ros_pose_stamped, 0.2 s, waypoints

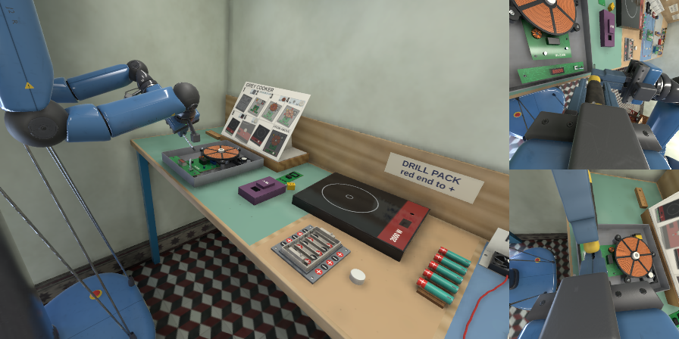R 448 -39 1025, 24 71 -67, 94 0 34, 5. L 436 2 1058, 23 -71 -66, -25 -70 66, 30. Base. Camera 80 -840 1295, 61 67 -43, 76 -65 7
right_pose: {position: {x: 0.4484, y: -0.0390, z: 1.0254}, orientation: {x: -0.598, y: -0.689, z: -0.379, w: 0.153}}
right_gripper: {position: 0.0050}
left_pose: {position: {x: 0.4358, y: 0.0024, z: 1.0582}, orientation: {x: 0.910, y: -0.072, z: 0.159, w: 0.377}}
left_gripper: {position: 0.0299}
base: {forward: 0.0000, left: 0.0000, turn_left: 0.000}

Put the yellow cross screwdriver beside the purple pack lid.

right_pose: {position: {x: 0.4475, y: -0.0392, z: 1.0252}, orientation: {x: -0.596, y: -0.691, z: -0.378, w: 0.154}}
right_gripper: {position: 0.0000}
left_pose: {position: {x: 0.4359, y: 0.0024, z: 1.0589}, orientation: {x: 0.910, y: -0.068, z: 0.160, w: 0.377}}
left_gripper: {position: 0.0559}
base: {forward: 0.0001, left: 0.0000, turn_left: 0.000}
